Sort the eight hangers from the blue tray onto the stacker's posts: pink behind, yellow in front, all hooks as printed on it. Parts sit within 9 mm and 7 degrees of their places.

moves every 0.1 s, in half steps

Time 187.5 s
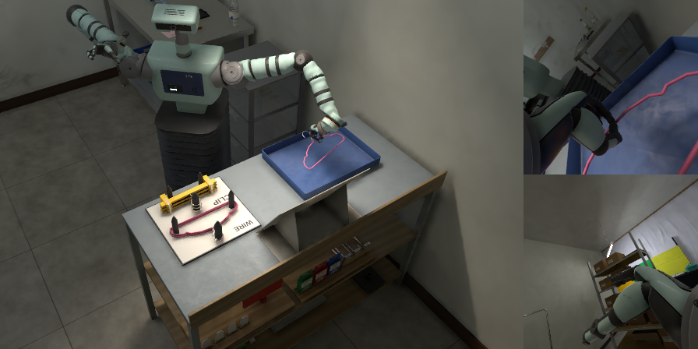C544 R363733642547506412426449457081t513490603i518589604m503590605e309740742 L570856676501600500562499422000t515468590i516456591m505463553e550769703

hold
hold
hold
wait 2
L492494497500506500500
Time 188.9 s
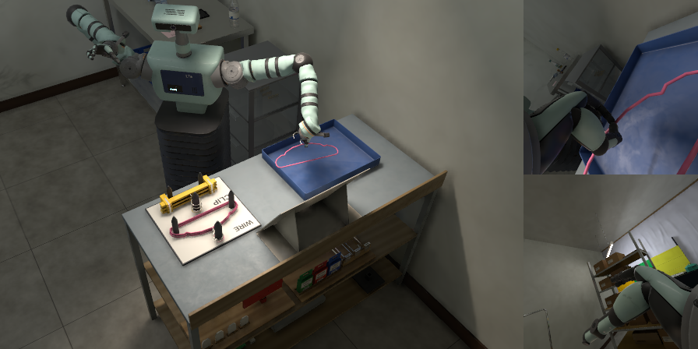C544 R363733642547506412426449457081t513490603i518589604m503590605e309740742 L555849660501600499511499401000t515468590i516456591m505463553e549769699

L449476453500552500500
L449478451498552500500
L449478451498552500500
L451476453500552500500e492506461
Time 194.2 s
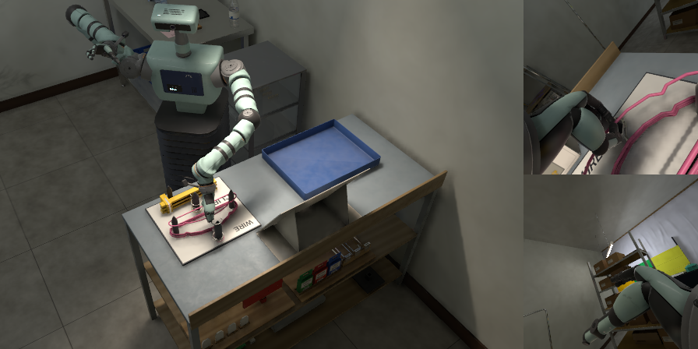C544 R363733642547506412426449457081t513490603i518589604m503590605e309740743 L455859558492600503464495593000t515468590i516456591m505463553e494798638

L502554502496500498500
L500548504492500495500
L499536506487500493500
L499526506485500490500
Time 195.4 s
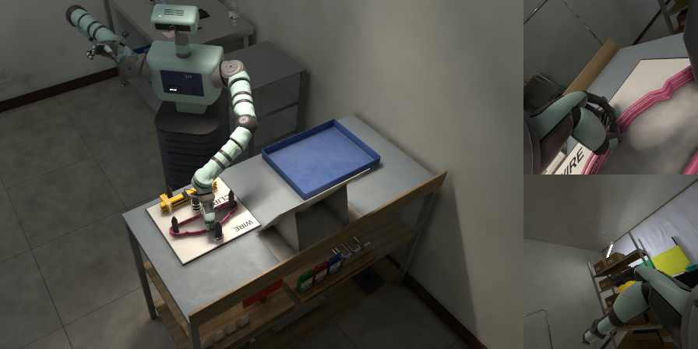C544 R363733642547506412426449457081t513490603i518589604m503590605e308740743 L455873558500600491464508593000t516469590i519456592m505462553e492805638

Lt500501500i499499500
Lt501502500i500498500
Lt500502500i499497500
Lt500504500i499494500m500500501
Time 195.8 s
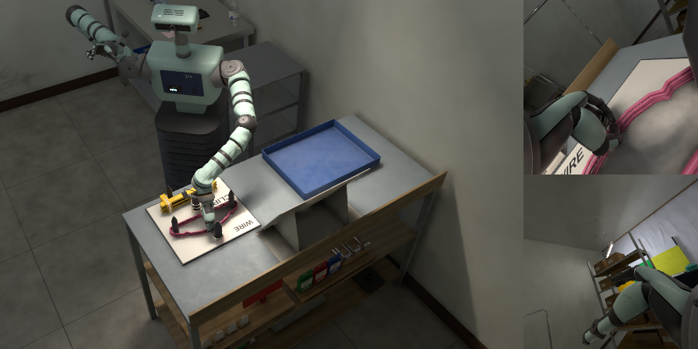C544 R363733642547506412426449457081t513490603i518589604m503590605e308740743 L455873558500600491464508593000t516470591i517454592m505463553e492805638

Lt499505500i498492500m500501505
Lm500500505
Lm500500505
Li499499500m500500504
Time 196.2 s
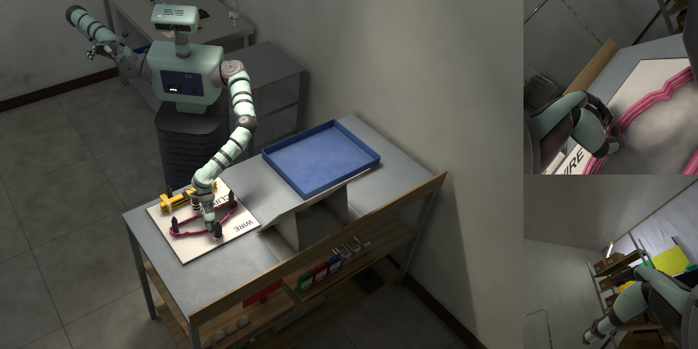C544 R363733642547506412426449457081t513490603i518589604m503590605e308740743 L455873558500600491464508593008t515475591i515446592m505463559e492805638

L500490502m500500504
L502474504e500476496
L502450504e505458494
L502424502
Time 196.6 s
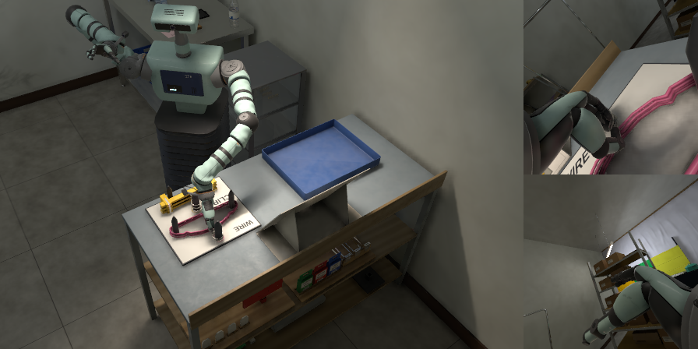C544 R363733642547506412426449457081t513490603i518589604m503590605e309740743 L455868558500600491464509593008t515475591i515446592m505463562e493799638

L502408504
L501402508
L504406522
L507414545
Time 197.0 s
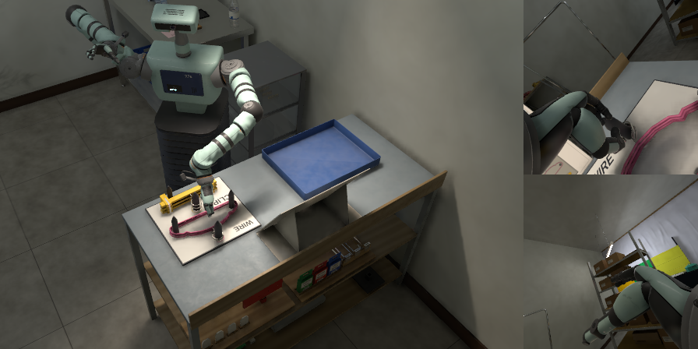C544 R363733642547506412426449457081t513490603i518589604m503590605e308740743 L456848560500600490464509593008t515475591i515446592m505463562e498786638

L511424569
L513432588
L513438594
L513442594
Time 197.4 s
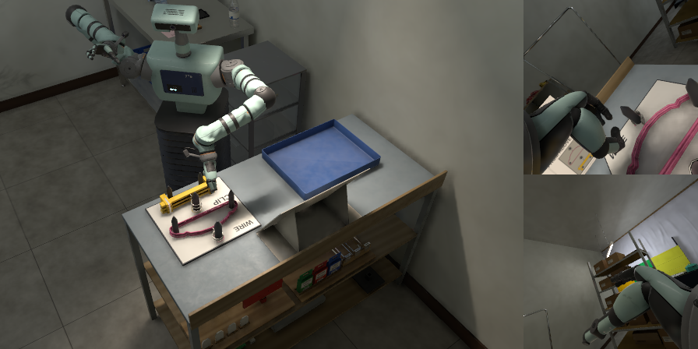C544 R363733642547506412426449457081t513490603i518589604m503590605e308740743 L458833577500599490464510593008t515475591i515446592m505463562e510773645

L512452580
L508466555
L505478533
hold
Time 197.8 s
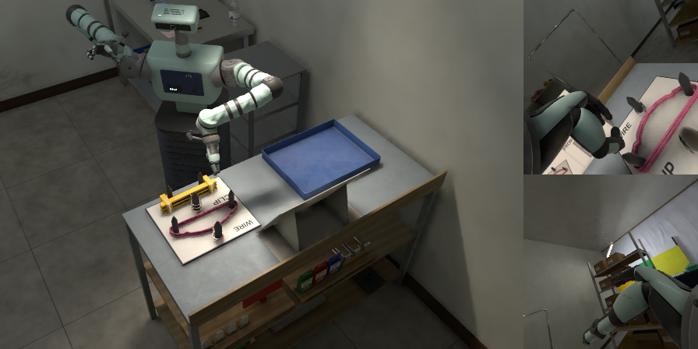C544 R363733642547506412426449457081t513490603i518589604m503590605e309740743 L460825590500600490464509593008t515475591i515446592m505463562e517767651

hold
hold
hold
hold
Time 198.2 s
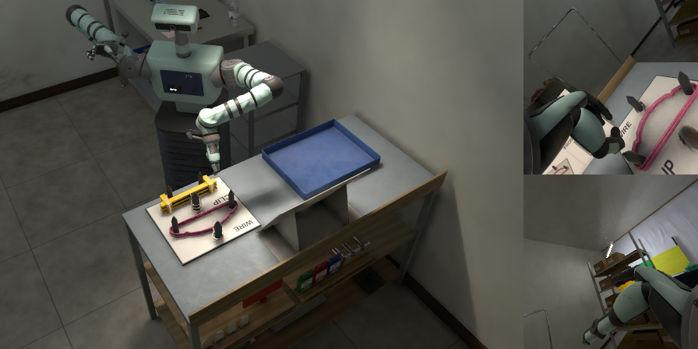C544 R363733642547506412426449457081t513490603i518589604m503590605e309740743 L460825590500600491464508593008t515475591i515446592m505463562e517767651

hold
hold
hold
hold
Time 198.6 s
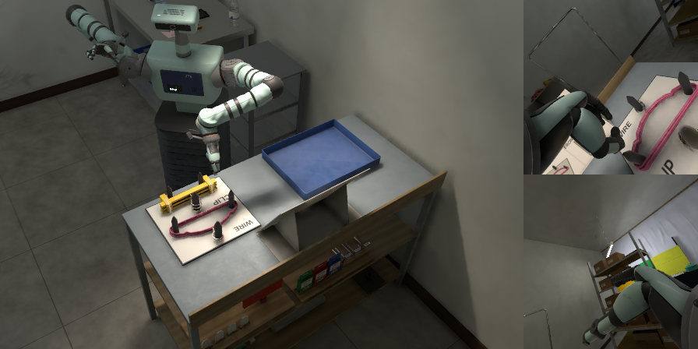C544 R363733642547506412426449457081t513490603i518589604m503590605e309740743 L460825590500600491464508593008t515475591i515446592m505463562e517767651

hold
hold
hold
hold
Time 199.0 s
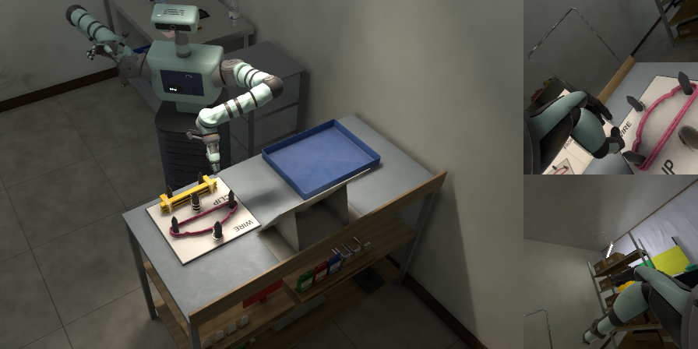C544 R363733642547506412426449457081t513490603i518589604m503590605e309740743 L460825590500600491464508593008t515475591i515446592m505463562e517767651

done
